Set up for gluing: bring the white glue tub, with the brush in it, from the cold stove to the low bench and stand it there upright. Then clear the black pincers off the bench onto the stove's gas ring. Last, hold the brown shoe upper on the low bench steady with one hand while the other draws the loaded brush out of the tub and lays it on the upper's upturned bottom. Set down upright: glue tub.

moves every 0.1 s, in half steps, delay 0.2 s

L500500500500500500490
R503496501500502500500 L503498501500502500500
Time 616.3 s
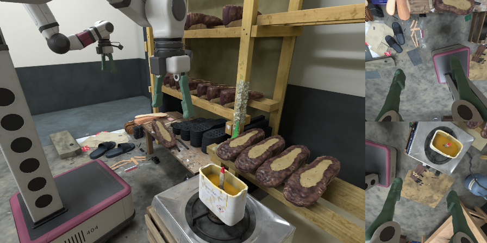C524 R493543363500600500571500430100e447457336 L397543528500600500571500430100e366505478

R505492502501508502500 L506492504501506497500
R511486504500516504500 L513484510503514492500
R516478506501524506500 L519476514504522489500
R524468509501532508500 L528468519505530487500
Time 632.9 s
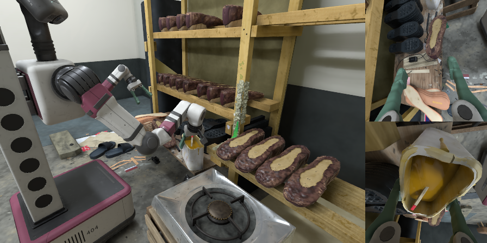C524 R509626463491593537403500477100e466590406 L439593552558576473435524428090e367579528

hold
hold
R500498500
R500492500
R500482500
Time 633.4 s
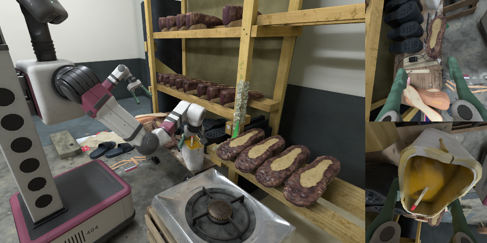C524 R509626463491593537403500477100e466590406 L439593552558576473435524428090e367579528

R500464500
R500450504499498498500
R500444520498498496500
R501450537496498495460
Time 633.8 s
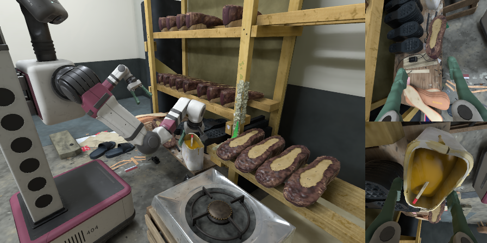C524 R509620463491593537403500477100e468589405 L439593552558576473435524428090e367579528

R501462563493494494460
R498474581492492491460
R490484593486492488500
R482490599482490488500
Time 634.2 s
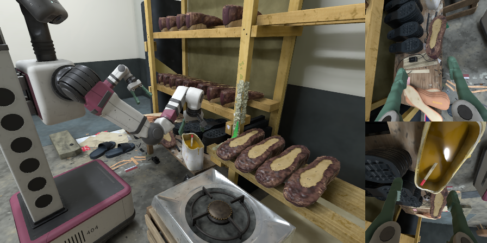C524 R509611473494594533404503473100e470585415 L439593552558576473435524428090e367579528

R467490597476486489460
R457486588472484490460
R454480574473486492460
R457476558475486493460
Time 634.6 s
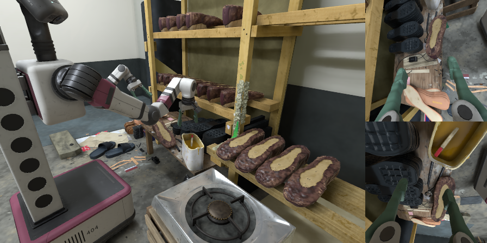C524 R504608494498598517407505464076e464576442 L439593552558577473435524428090e367579528

R468480538482488494461
R481486521489494496500
R491492510495498498500
hold
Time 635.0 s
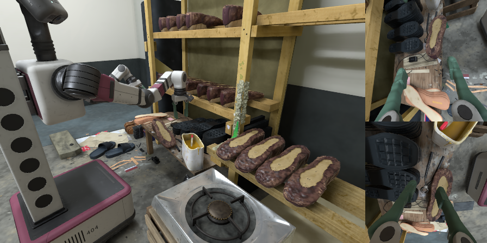C524 R496604505502600501411502454040e457563458 L438593552558576473435524428090e367579528

hold
hold
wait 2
R502502499
hold
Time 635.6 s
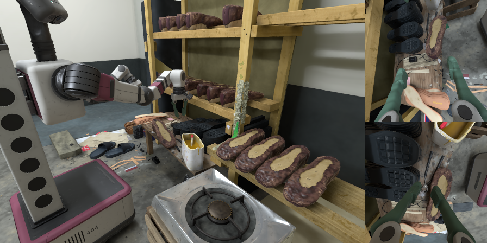C524 R495603506503600499411502454024e456560460 L439593552558576473435524428090e367579528

hold
hold
R500504500 L500504500
R500516500e500514500 L500514500e500516500
R498530501e500532500 L500530500e500532500
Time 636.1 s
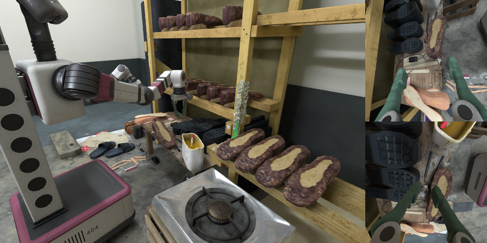C524 R495603506503600499411502454024e456560460 L439593552558576473435524428090e367579528

R498542501e500542500 L500544500e500542500
R500550500e500544500 L500550500e498546496
R500550500e500542500 L500548500e498546496
R500542500e500540500 L500542500e499542498
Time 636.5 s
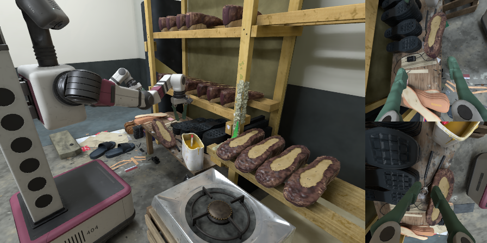C524 R495610506502600499411502454024e456566460 L439599552558576473435524428090e367585528

R500538500e500538500 L500538500e500540500
R500536500e500538500 L500538500e500540500
R500538500e500540500 L500540500e500540500
R500538500e500540500 L500538500e500540500
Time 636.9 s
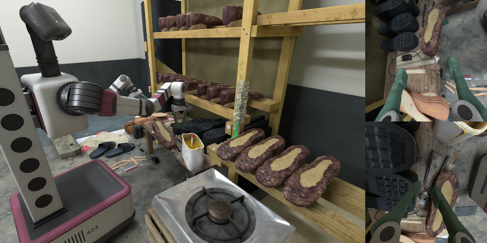C524 R495620506502600499411502454024e456575460 L439609552559576473435524428090e367594527

R500538500e500540500 L499538498e500540500
R500538500e500538500 L500536500e500540500
R500530500e503536501 L500530500e502536504
R500516500e503526501 L500516500e500524504
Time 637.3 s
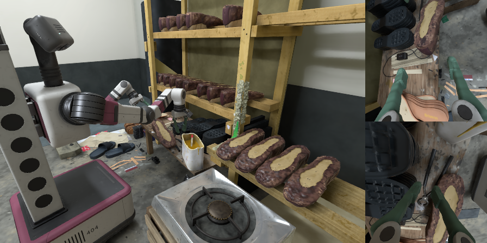C524 R495628506503600499411502454024e456584460 L439618552558576473435524428090e367603527

hold
hold
hold
hold
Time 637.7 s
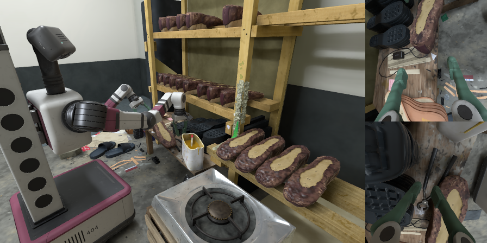C524 R495633506503600499411502454024e456590460 L438622552558576473435524428090e367609528

hold
R499512498
R501524497
R501532497500498500500
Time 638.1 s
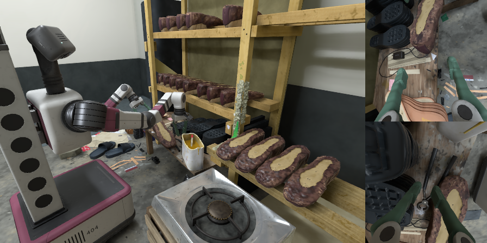C524 R495633506503600499411502454024e456590460 L439622552558576473435524428090e367608528

R499534498
R499534498
R500530500
R500526500500500500500
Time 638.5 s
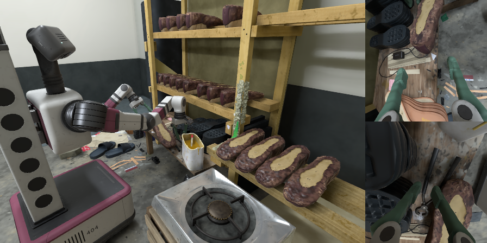C524 R495639505502600499412502453024e455592459 L439622552558576473435524428090e367608528

R500522500
R500518500
R500516500
R502510499
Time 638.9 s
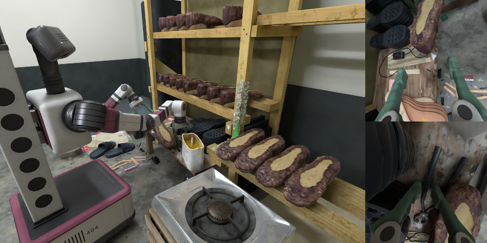C524 R495645505502600499412502453024e455593459 L439622552558576473435524428090e367608528

R502512499
hold
hold
R500512500500500500476
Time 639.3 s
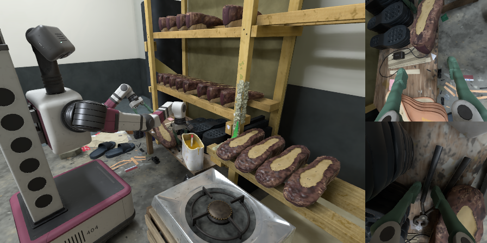C524 R495646505502600499412502453024e455592459 L438622552559576473435525428090e367608528

hold
hold
hold
hold
R507510501501502497500
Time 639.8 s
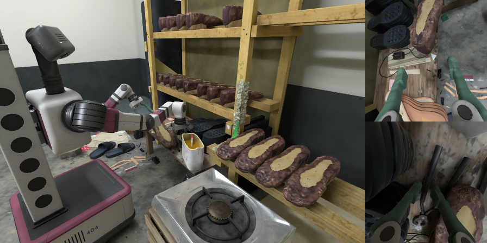C524 R495646505501600499412501453021e455592459 L438622552559576473435524428090e367608528

R504510500
hold
hold
hold
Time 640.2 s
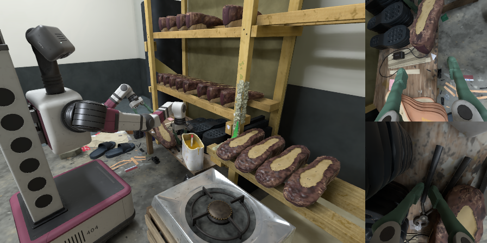C524 R495647505501600499412501453012e455592459 L438622552559576473435524428090e367608528

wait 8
R504506500
R504504500
R509500501
R511494500
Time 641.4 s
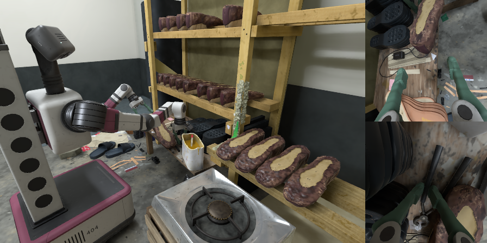C524 R495647505501600499412501453011e455592459 L438622552559576473435524428090e367608528

R511486500
R506478499
R503472501
R501466502
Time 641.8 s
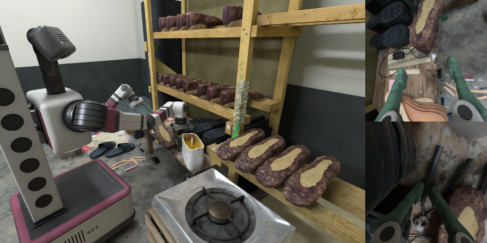C524 R497646505502600499411502453011e456591459 L439622552558576473435524428090e367609528

R499462503
R497460503
R496458506
R495456509
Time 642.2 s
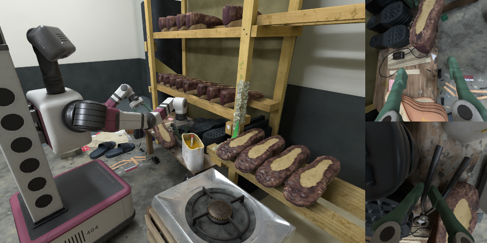C524 R497638506503600499411502453011e457589460 L439622552558576473435524428090e367608528

R497462508
R497474503
R499486503
R500494500
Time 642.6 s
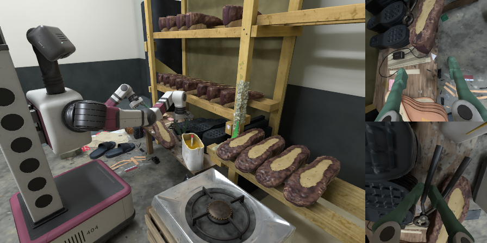C524 R496630507503600499412502453011e457586461 L438622552558576473435524428090e367608528

hold
hold
R500496500
R500490500e500490500 L500492500e500492500
